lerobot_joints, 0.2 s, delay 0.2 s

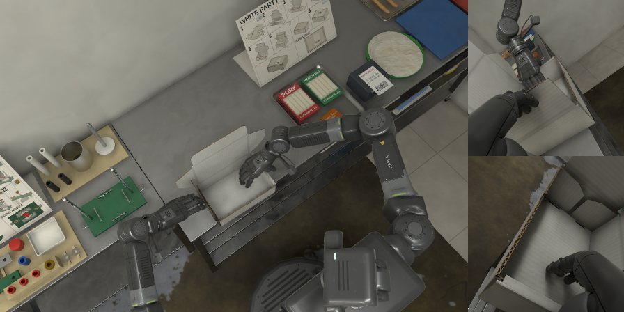R joints 85 34 -110 85 109 -41 -43, 477 -101 843, -1 -11 -99, 14 98 -11, 96, tips 15 -12 123, 22 105 124, 3 112 124, -13 107 121, -28 104 102. L joints 50 47 -42 85 106 -80 -65, 470 211 944, 0 -20 -98, -2 98 -20, 96, tips 15 29 113, 21 -122 113, 4 -123 115, -12 -123 111, -29 -118 91. Torso joints 326. Base. Camera 52 235 2261, 36 -20 -91, -58 -81 -5
{"right_j1.pos": 85.4, "right_j2.pos": 34.4, "right_j3.pos": -110.1, "right_j4.pos": 85.5, "right_j5.pos": 108.6, "right_j6.pos": -40.9, "right_j7.pos": -42.6, "right_grip.pos": 100, "right_thumb_x.pos": 14.7, "right_thumb_y.pos": -11.8, "right_thumb_z.pos": 122.9, "right_index_x.pos": 21.6, "right_index_y.pos": 105.4, "right_index_z.pos": 124.4, "right_middle_x.pos": 2.9, "right_middle_y.pos": 112.1, "right_middle_z.pos": 123.8, "right_ring_x.pos": -12.8, "right_ring_y.pos": 106.8, "right_ring_z.pos": 121.4, "right_little_x.pos": -27.7, "right_little_y.pos": 104.3, "right_little_z.pos": 102.2, "left_j1.pos": 50.1, "left_j2.pos": 47.5, "left_j3.pos": -42.4, "left_j4.pos": 85.0, "left_j5.pos": 105.9, "left_j6.pos": -79.6, "left_j7.pos": -65.2, "left_grip.pos": 100, "left_thumb_x.pos": 14.8, "left_thumb_y.pos": 28.8, "left_thumb_z.pos": 113.1, "left_index_x.pos": 20.8, "left_index_y.pos": -122.2, "left_index_z.pos": 113.4, "left_middle_x.pos": 3.8, "left_middle_y.pos": -122.7, "left_middle_z.pos": 115.0, "left_ring_x.pos": -12.5, "left_ring_y.pos": -123.4, "left_ring_z.pos": 111.1, "left_little_x.pos": -28.7, "left_little_y.pos": -118.0, "left_little_z.pos": 91.5, "t1.pos": 325.7, "forward.pos": 0.0, "left.pos": 0.0, "turn_left.pos": 0.0}

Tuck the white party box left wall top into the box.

{"right_j1.pos": 85.5, "right_j2.pos": 33.7, "right_j3.pos": -110.8, "right_j4.pos": 85.0, "right_j5.pos": 108.1, "right_j6.pos": -41.4, "right_j7.pos": -41.9, "right_grip.pos": 100, "right_thumb_x.pos": 14.8, "right_thumb_y.pos": -11.9, "right_thumb_z.pos": 122.9, "right_index_x.pos": 21.5, "right_index_y.pos": 105.4, "right_index_z.pos": 124.4, "right_middle_x.pos": 3.1, "right_middle_y.pos": 109.5, "right_middle_z.pos": 125.3, "right_ring_x.pos": -12.8, "right_ring_y.pos": 107.0, "right_ring_z.pos": 121.3, "right_little_x.pos": -27.7, "right_little_y.pos": 104.5, "right_little_z.pos": 102.2, "left_j1.pos": 50.3, "left_j2.pos": 47.0, "left_j3.pos": -42.5, "left_j4.pos": 85.6, "left_j5.pos": 105.6, "left_j6.pos": -79.2, "left_j7.pos": -64.3, "left_grip.pos": 100, "left_thumb_x.pos": 14.9, "left_thumb_y.pos": 29.0, "left_thumb_z.pos": 112.8, "left_index_x.pos": 20.7, "left_index_y.pos": -122.4, "left_index_z.pos": 113.3, "left_middle_x.pos": 3.8, "left_middle_y.pos": -122.4, "left_middle_z.pos": 114.3, "left_ring_x.pos": -12.6, "left_ring_y.pos": -122.9, "left_ring_z.pos": 110.9, "left_little_x.pos": -28.9, "left_little_y.pos": -119.2, "left_little_z.pos": 90.9, "t1.pos": 325.5, "forward.pos": 0.1, "left.pos": 0.0, "turn_left.pos": 0.0}
